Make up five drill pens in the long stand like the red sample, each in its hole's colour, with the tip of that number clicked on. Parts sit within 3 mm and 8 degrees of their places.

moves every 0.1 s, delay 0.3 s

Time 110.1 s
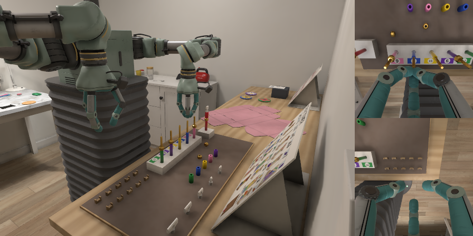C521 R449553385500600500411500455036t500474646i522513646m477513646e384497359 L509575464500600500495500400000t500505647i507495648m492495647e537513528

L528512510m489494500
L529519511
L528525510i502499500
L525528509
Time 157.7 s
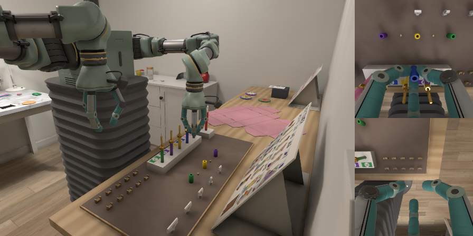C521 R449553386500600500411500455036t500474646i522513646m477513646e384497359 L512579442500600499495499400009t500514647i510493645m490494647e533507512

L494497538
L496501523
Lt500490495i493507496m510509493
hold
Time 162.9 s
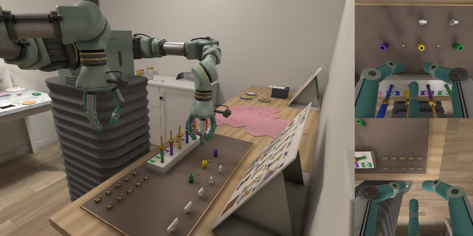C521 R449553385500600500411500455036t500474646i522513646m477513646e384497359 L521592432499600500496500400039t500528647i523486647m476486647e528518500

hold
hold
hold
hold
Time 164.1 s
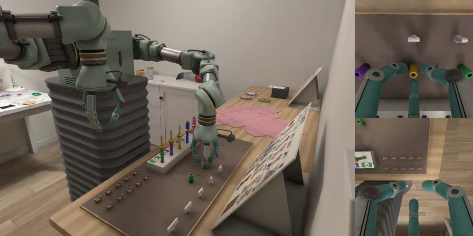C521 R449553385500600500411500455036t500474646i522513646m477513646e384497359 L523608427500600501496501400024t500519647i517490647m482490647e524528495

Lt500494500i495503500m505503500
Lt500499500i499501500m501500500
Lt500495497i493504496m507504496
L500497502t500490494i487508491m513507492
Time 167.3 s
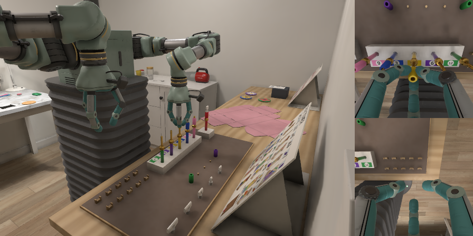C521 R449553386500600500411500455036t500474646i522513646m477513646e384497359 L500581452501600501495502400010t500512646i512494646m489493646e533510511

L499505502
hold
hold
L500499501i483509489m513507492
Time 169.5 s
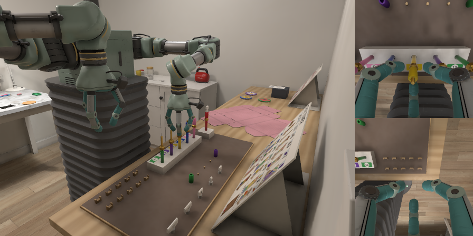C521 R449553385500600500411500455036t500474646i522513646m477513646e384497359 L500586451501600501495502400039t500527646i524487647m476486646e533513511

L546491499
L557508497499500501500
L562525497
L560533497
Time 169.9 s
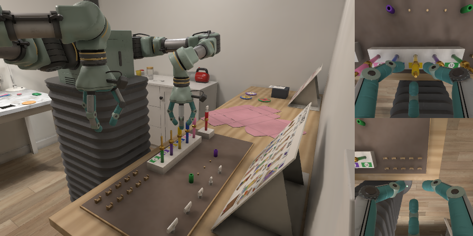C521 R449553385500600500411500455036t500474646i522513646m477513646e384497359 L506578451501600501495501400039t500527646i524487647m476486646e534507514

L552539498499500500500
L542542499
L528539499
L516532500
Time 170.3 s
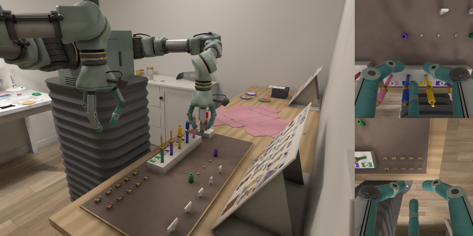C521 R449553386500600500411500455036t500474646i522513646m477513646e384497359 L529588450500600501495501400039t500527646i524487647m476486646e535513518

L506520501
hold
hold
hold
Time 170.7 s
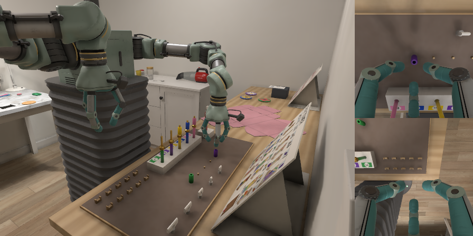C521 R449553385500600500411500455036t500474646i522513646m477513646e384497359 L536600449500600500495500400039t500527646i524487647m476486646e534521517

L499509500t500497500i496502500m503502500
L499519498t500496500i495502500m504503500
L499524498499500501500t500496500i495502500
L500520499t500496500i495502500m504502500
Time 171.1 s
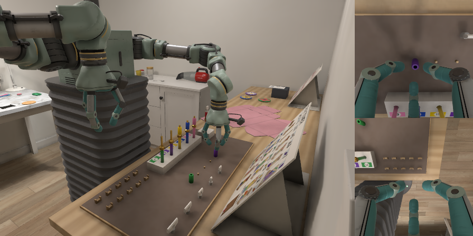C521 R449553386500600500411500455036t500474646i522513646m477513646e384497359 L536601449500600500495500400039t500527646i524487647m476486646e534522517

L500512501t500496500i495503500m504502500
L499506501t500496500i495503500m504502500
Lt500496500i495503500m504502500
Lt500496500i495503500m504502500
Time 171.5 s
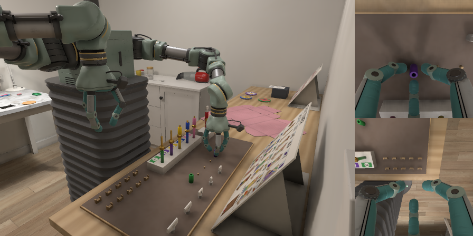C521 R449553385500600500411500455036t500474646i522513646m477513646e384497359 L537609448499600499495499400026t500521646i518490647m481489647e533527515

Lt500496500i495503500m504502500
Lt500496500i495503499m504503500
Lt500496500i499501499m504503500
L499497502t500496500m504503500
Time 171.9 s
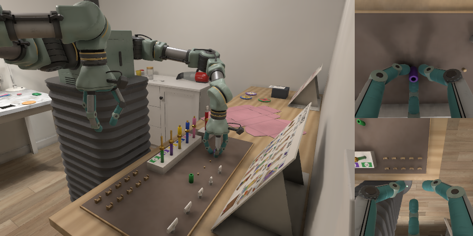C521 R449553386500600500411500455036t500474646i522513646m477513646e384497359 L536610448499600499495499400017t500517646i513492647m485491647e533527515

L499488502t500498499i494504497m504502498
L499477501t500494497i487507494m510505494
L493463500t500492495i485508492m512507492
L485453498i487507493m511506493
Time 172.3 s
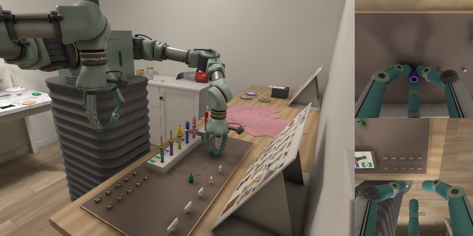C521 R449553386500600500411500455036t500474646i522513646m477513646e384497359 L536610448499600499495499400013t500514647i513493647m487493648e533527516

L473448496i488507493
L463449494
L454453493
L449457492
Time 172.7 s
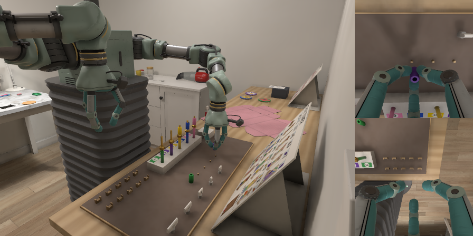C521 R449553386500600500411500455036t500474646i522513646m477513646e384497359 L532595447500600499495499400010t500514646i510494647m488494646e534518516

L446462491
L444467491
L443472490
L445478491
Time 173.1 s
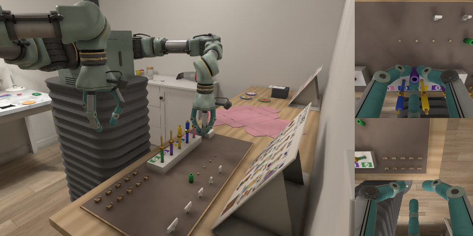C521 R449553385500600500411500455036t500474646i522513646m477513646e384497359 L518581444500600499495499400010t500514646i510494647m488494646e533508512

L454488493i489508494m510505495
L466496495500499500500
L480501498
hold
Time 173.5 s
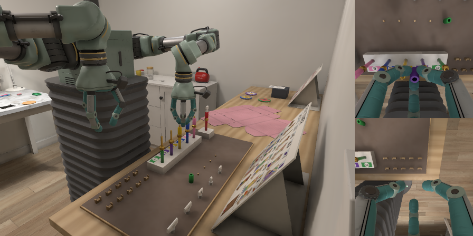C521 R449553385500600500411500455036t500474646i522513646m477513646e384497359 L499572440500600499495499400010t500514646i510494647m488494646e529504503

hold
hold
hold
L501503502
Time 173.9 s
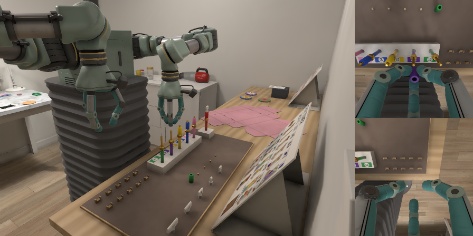C521 R449553385500600500411500455036t500474646i522513646m477513646e384497359 L492573439500600499496499400010t500514646i511494647m488494646e528504500

L501508502
L502510502
L501508501
L500507501
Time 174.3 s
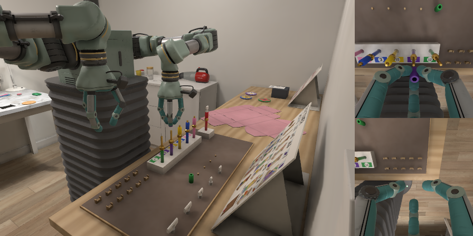C521 R449553385500600500411500455036t500474646i522513646m477513646e384497359 L492574439500600499496499400010t500514646i511494647m488494646e528505500

L499507501e501511500
L499511502
L500514502
L500518502
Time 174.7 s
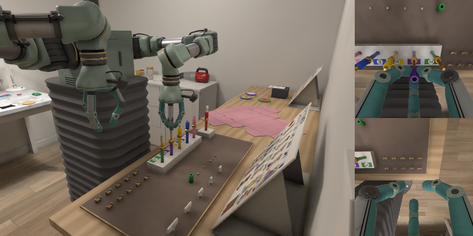C521 R449553385500600500411500455036t500474646i522513646m477513646e384497359 L493577439500600499496499400010t500514646i511494647m488494646e528508500

L500519501
L499516501
L499511501
L499505501
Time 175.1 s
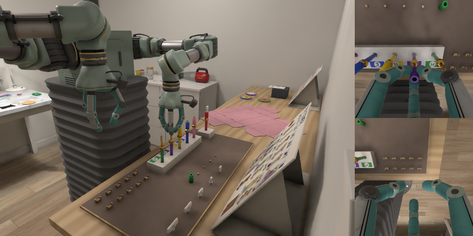C521 R449553385500600500411500455036t500474646i522513646m477513646e384497359 L493583439500600499496499400010t500514646i511494647m488494646e528513499

hold
hold
L500499502
hold
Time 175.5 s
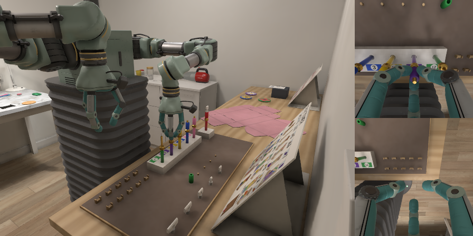C521 R449553385500600500411500455036t500474646i522513646m477513646e384497359 L492586439500600499496499400010t500514646i511494647m488494646e528515499

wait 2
R511498506t500498500i502501500m499501500 Lt500495498i495504497m505503498
R523499510 Lt500499500i499500500m501500500
R539505515 Lt500502500i501499500m499499500
R548513518 L500497501t500503500i502499500m498499500
R553520520 L500489501t500504499i503499499m497498499
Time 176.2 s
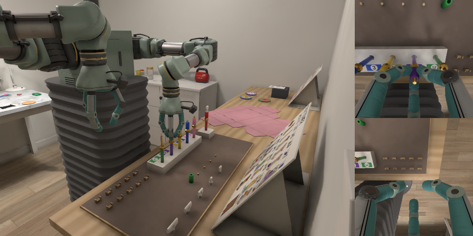C521 R451553386500600500411500455037t500474646i523513646m477513646e388496359 L492586439500600499496499400011t500514646i511494647m488493646e528515499

R553524521 L500478502t500508500i509495500m493496500
R552526520 L502464507t500508500i510494500m492495500
R551528520 L505455514i508495500
R551531519500499499500 L512455528t500503500
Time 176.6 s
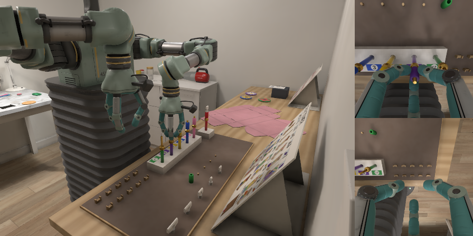C521 R467558392500600500411499455039t500473646i524514646m477514647e407498361 L493585439500600499496499400017t500518646i513493647m485492646e528513499

R550533519 L518460541m498499500
R548537518 L523467552
R546539518 L525472555
R542543517 L526477557
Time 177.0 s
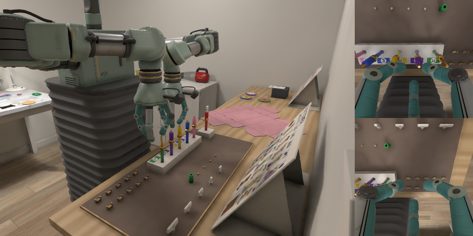C521 R485568398500600500411500455039t500473646i524514646m477514647e425504367 L495571445500600499496499400034t500525646i522487647m478488646e531503508

R538545515 L526479557501501500500
R530546512 L526482558
R523545509 L526483558
R514539505 L526485559
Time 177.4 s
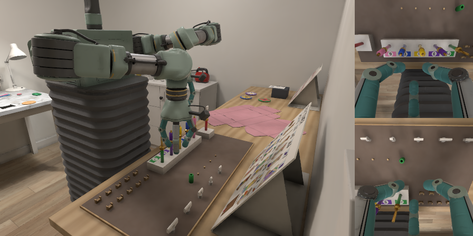C521 R501582404499600500411500454039t500472646i524514646m477514647e440514375 L504562463500600499496499400035t500526646i522487647m478487646e535497530

R507530503 L526486558
R501517501 L526487558
R499507501 L526488559
L527489559
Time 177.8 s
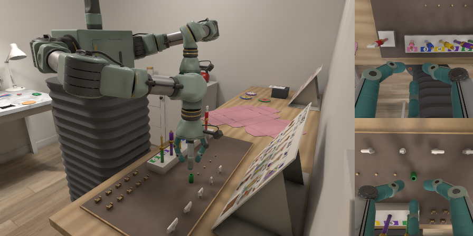C521 R509599407500600500411500454039t500472646i524514646m477514647e446523380 L515556486500600499495499400035t500526646i522487647m478487646e534494554

L526491558
L525494555
L523497550
L518500540
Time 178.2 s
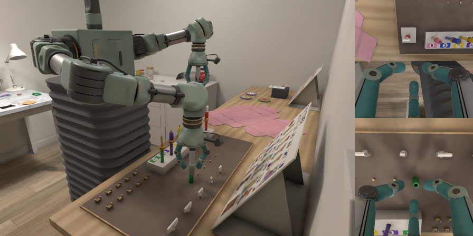C521 R509601408500600500411500454039t500472646i524514646m477514647e446525380 L524552507499600499495499400035t500526646i522487647m478487646e527495578

L513503529
L506503516
hold
hold
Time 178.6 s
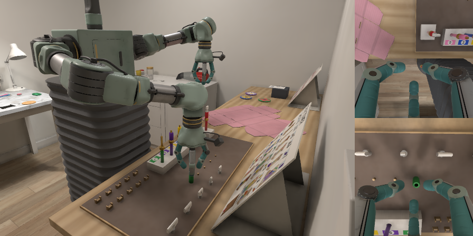C521 R510601408500600500411500454039t500472646i524514646m477514647e446525380 L531552521499600499495499400035t500526646i522487647m478487646e520499592

L499498500501500500500
hold
hold
hold
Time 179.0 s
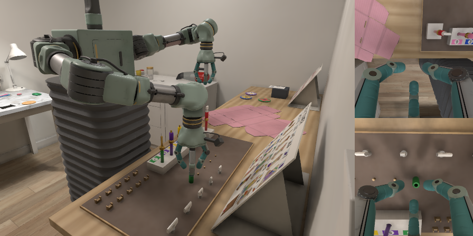C521 R510601407500600500411500454039t500472646i524514646m477514647e446525380 L532553524500600500495500400035t500526646i522487647m478487646e519500593

hold
R498499499 L497498499
R498499498 L497498498
hold
hold
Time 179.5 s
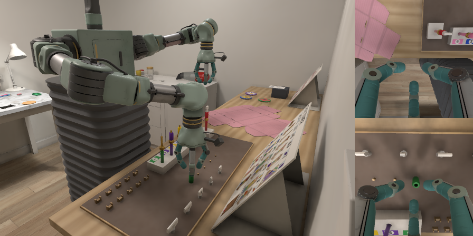C521 R510601407500600500411500454039t500472646i524514646m477514647e446525380 L532553524499600500495500400035t500526646i522487647m478487646e519500593

hold
hold
R498508499t500504500i496498500m504498500
R498518497501499501500
R498523497t500504500i496498500m504498500
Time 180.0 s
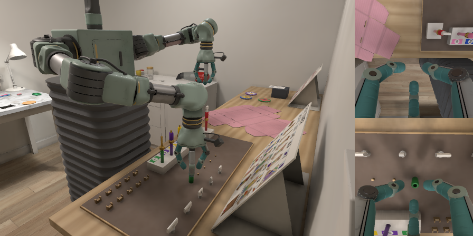C521 R509601407500600500411500454039t500472646i524514646m477514647e446525380 L532553524499600500495500400035t500526646i522487647m478487646e519499593

R499519498t500504500i496497500m504497500
R499511500t500504500i496497500m504497500
R499505500t500504500i496497500m504497500
Rt500504500i496498500m504498500
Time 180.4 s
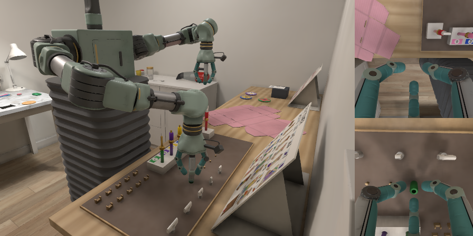C521 R509608406499600501411499454030t500477646i520512647m481511647e446529381 L532553524499600500495500400035t500526646i522487647m478487646e519499593

Rt500504500i496498500m504498500
Rt500504500i496498500m504498500
Rt500504500i496498500m505498500
Rt500504500i495498500m505497500
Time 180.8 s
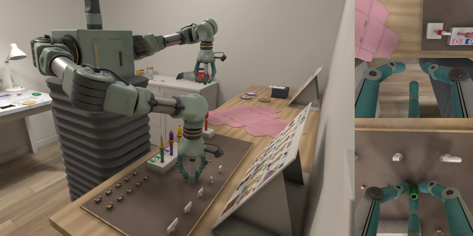C521 R509609406499600500411499454018t500483646i515508647m486508647e447530381 L532553524499600500495500400035t500526646i522487647m478487646e519499593

R498497500t500504501i495497500m505497500
R498488500t500502498i496497497m504497497
R498477501t500507496i490494493m511494493
R495462503t500512493i484491489m516491489
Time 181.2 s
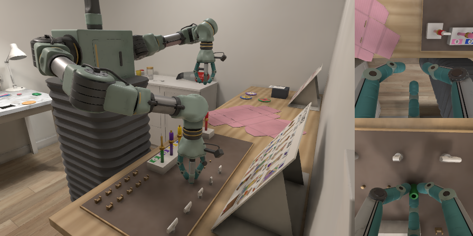C521 R509609406499600501411499454013t500486647i512507648m488507648e446530381 L532553524499600500495500400035t500526646i522487647m478487646e519499593

R489451508
R480444514t500512494
R473444521
R467447526
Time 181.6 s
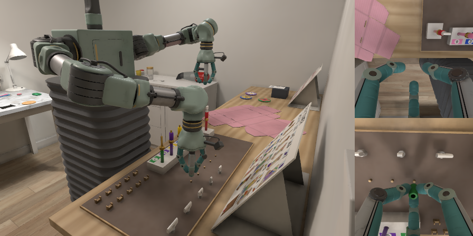C521 R508599407499600500411500454010t500486646i511506646m490506646e445523379 L532553524499600500495500400035t500526646i522487647m478487646e519499593

R462452530500500500500
R460459532
R459467532
R465480527
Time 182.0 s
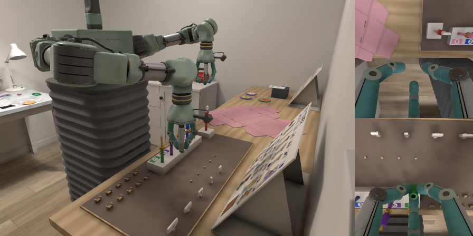C521 R498580415500600500411500454010t500486646i511506646m490506646e441511375 L532553524499600500495500400035t500526646i522487647m478487646e519499593

R472492521
R483499512
hold
hold
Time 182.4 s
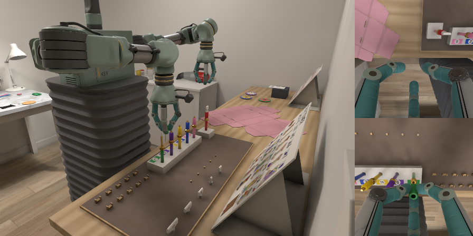C521 R486572425500600500411500454010t500486646i511506646m490506646e438506374 L532553524499600500495500400035t500526646i522487647m478487646e519499593

Ri486490491m514491491
hold
R498500500
R498503500501500499500
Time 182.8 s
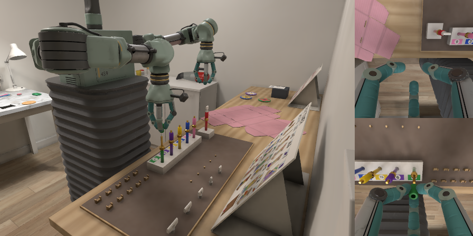C521 R484572426500600500411500454010t500486646i511506646m490506646e438507374 L532553524499600500495500400035t500526646i522487647m478487646e520499593

R497507500502500498500
R497509499
R498508499501500498500
R499507499
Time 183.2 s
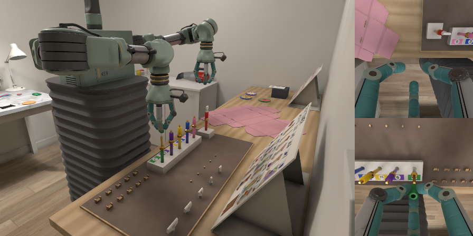C521 R484574427500600501411501454010t500486646i511506646m490506646e438508373 L532553524499600500495500400035t500526646i522487647m478487646e519499593

R499508500
R498511500
R498514500
R498518500
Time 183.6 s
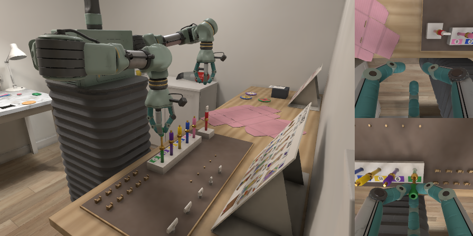C521 R484577426502600502411502454010t500486646i511506646m490506646e437511372 L532553524499600500495500400035t500526646i522487647m478487646e519499593

R499519500
R499517500
R499511500
R498505500
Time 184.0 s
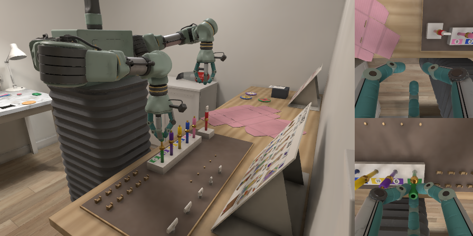C521 R484583426502600502411502454010t500486646i511506646m490506646e437515372 L532553524499600500495500400035t500526646i522487647m478487646e519499593

hold
hold
Rt500509495i489493494m510493494 L498497486500496499500
Rt500503498i496498498m504498498 L499497470500492499500
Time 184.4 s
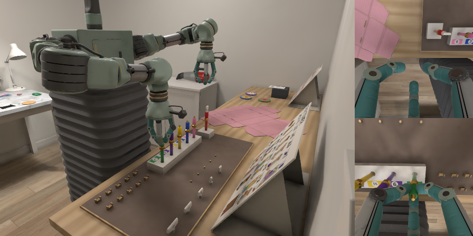C521 R484586426502600502411502454010t500486646i511506646m490506646e437517373 L532553524499600500495500400035t500526646i522487647m478487646e519499593

Rt500499500i501500500m499500500 L499500451500488500500
R499497499t500498500i502501500m498501500 L500506440500485500500
R499490499t500497500i503502500m497502500 L499511434500483500500
R498479499t500496500i503502500m497502500 L499514433500482500500e524498433
R496465498t500490500i509505500m490506500 L498516434500482499500e520502432
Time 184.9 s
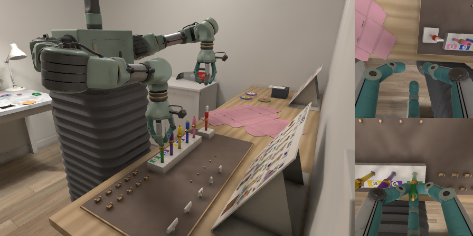C521 R484586426502600502411502454013t500485646i513507646m488506646e437517373 L532553513500600500504500400035t500526646i522487647m478487646e527497580

R492456494t500492500i508505500 L498517434500482499500
R485452484 L498519434499483499500
R476453474499500501500 L499520434499483500500
R469459465 L499522435499483500500
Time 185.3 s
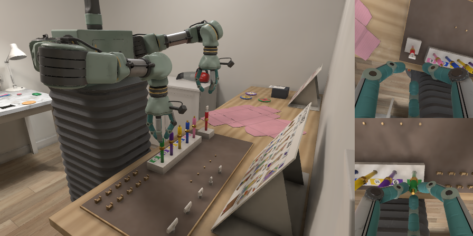C521 R484578426502600502411503454026t500477646i518510646m483510646e436510372 L533558490500600501526501403035t500526646i522487647m478487646e534497557

R465464461 L500523435499482499500
R462470458 L500525436499482499500
R461473457 L499526437499482499500
R460477456499501501500 L499529439500482499500
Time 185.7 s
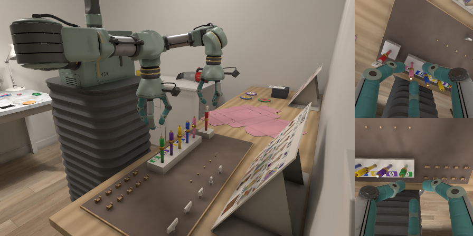C521 R474562415501600501411502454036t500474646i522513646m478513646e422500366 L533567464499600501547501412035t500526646i522487647m478487646e537502534

R460481456 L499531440500483499500
R462485459 L500535443500483499500
R465490462 L500538446499483499500
R472496470 L501542453499483499500
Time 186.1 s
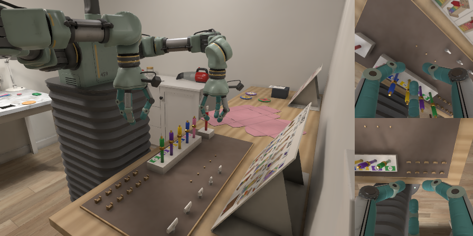C521 R463554401501600501411502454036t500474646i522513646m477513646e401496361 L533575445500600501563501423035t500526646i522487647m478487646e533510512

R480502479 L501543462499484499500
R489503490 L501539475499487500500
R495502497499500501500 L500532487499490500500
L500519496
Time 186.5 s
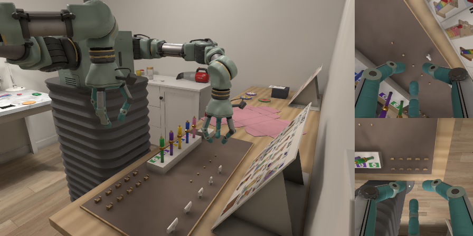C521 R451552388501600501411501454036t500474646i522513646m477513646e385497359 L534589426500600501578501437035t500526646i522487647m478487646e525521493

L500508500
R500498502
hold
hold
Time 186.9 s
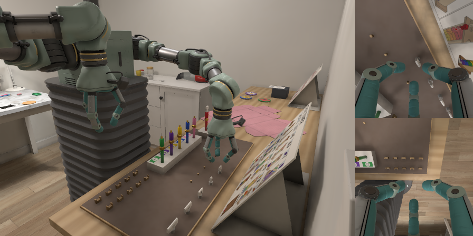C521 R449553386500600500411500454036t500474646i522513646m477513646e384497359 L534600420499600501584501446035t500526646i522487647m478487646e521527489

hold
hold
R501498503 L500499503
L501498504
